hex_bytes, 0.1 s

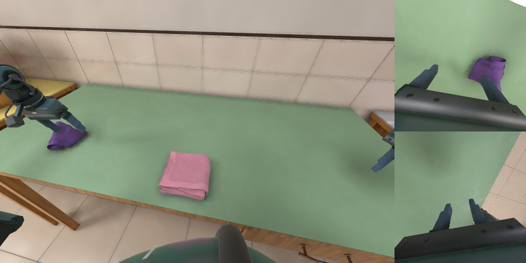R 457 309 206, 1 100 0, 35 -1 -94, 41. L -467 348 428, 13 97 22, -99 11 13, 100. Base. Camera 1273, 0 65 76, 100 0 0

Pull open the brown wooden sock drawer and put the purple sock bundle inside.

800800800800800800A0E7AE9547D57907D2807000800800800
